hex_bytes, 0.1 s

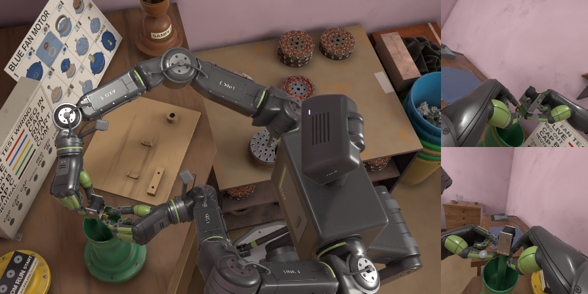R -275 1127 483, 39 78 -49, -31 -39 -87, 3, tips 16 33 125, 16 57 126, 7 45 62, -10 43 55, -22 42 51. L -227 1126 468, -96 16 24, 27 26 93, 4, tips 13 -33 124, 16 -60 125, 7 -43 74, -10 -41 66, -22 -40 59. Base. Camera 1433, 2 86 51, 100 -3 0

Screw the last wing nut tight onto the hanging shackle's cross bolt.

803807805800800800FE78008008008008008008008008008008008008008008007F77F97EF7FC7FA7BEFFF800800800800800800800800800800800800800800800800800800
